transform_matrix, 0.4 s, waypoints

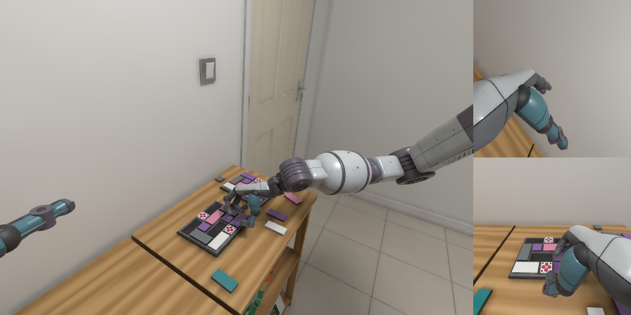R 639 -212 48, 26 46 -85, 87 -49 0, 26, tips 24 26 133, 25 90 135, 9 54 93. L 814 227 383, 36 -93 -9, -93 -37 8, 119, tips 21 13 152, 30 -130 154, 6 -130 154. Camera 455 361 596, 27 -85 -46, -95 -31 2
right matrix: 0.420 0.871 0.257 0.639 0.740 -0.492 0.459 -0.212 0.526 -0.003 -0.850 0.048; gripper: 0.026; thumb: 0.024 0.026 0.133; index: 0.025 0.090 0.135; middle: 0.009 0.054 0.093
left matrix: 0.107 -0.927 0.360 0.814 -0.059 -0.367 -0.928 0.227 0.993 0.078 -0.094 0.383; gripper: 0.119; thumb: 0.021 0.013 0.152; index: 0.030 -0.130 0.154; middle: 0.006 -0.130 0.154

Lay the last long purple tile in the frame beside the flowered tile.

right matrix: 0.718 0.574 0.394 0.600 0.502 -0.819 0.278 -0.254 0.483 -0.002 -0.876 0.047; thumb: 0.024 0.027 0.133; index: 0.024 0.090 0.135
left matrix: 0.107 -0.927 0.360 0.814 -0.059 -0.368 -0.928 0.227 0.993 0.078 -0.094 0.384
